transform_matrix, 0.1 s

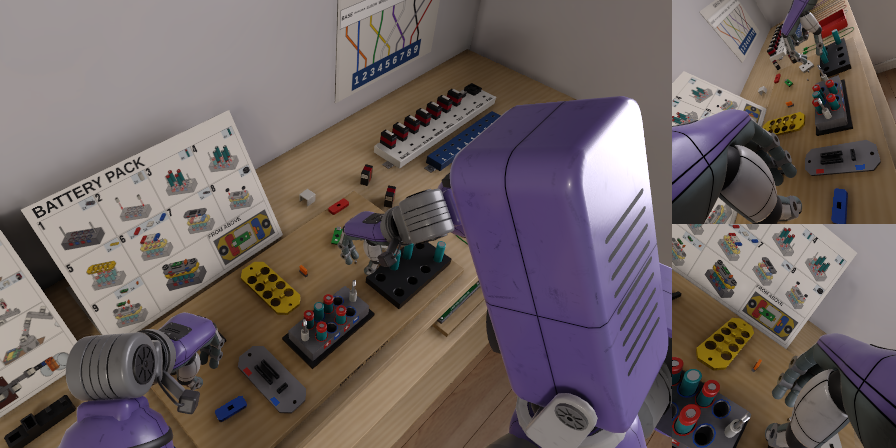R 490 -135 137, 1 0 -100, 100 0 1, 25, tips 15 27 124, 24 67 126, 6 67 125, -10 40 66. L 487 207 184, 0 0 -100, -46 89 0, 19, tips 15 -30 124, 24 -63 125, 6 -64 125, -10 -40 66. Base. Camera 108 333 889, 47 -49 -73, -70 -71 3
right matrix: 0.000 1.000 0.008 0.490 1.000 0.000 0.004 -0.135 0.004 0.008 -1.000 0.137; gripper: 0.025; thumb: 0.015 0.027 0.124; index: 0.024 0.067 0.126; middle: 0.006 0.067 0.125; ring: -0.010 0.040 0.066
left matrix: -0.886 -0.464 0.003 0.487 -0.464 0.886 -0.001 0.207 -0.002 -0.003 -1.000 0.184; gripper: 0.019; thumb: 0.015 -0.030 0.124; index: 0.024 -0.063 0.125; middle: 0.006 -0.064 0.125; ring: -0.010 -0.040 0.066
base: 0.000 0.000 0.000

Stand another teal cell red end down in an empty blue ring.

right matrix: 0.001 1.000 0.006 0.486 1.000 -0.001 0.003 -0.186 0.003 0.006 -1.000 0.135; gripper: 0.026; middle: 0.006 0.068 0.125
left matrix: -0.886 -0.464 0.003 0.486 -0.464 0.886 0.000 0.207 -0.002 -0.001 -1.000 0.184
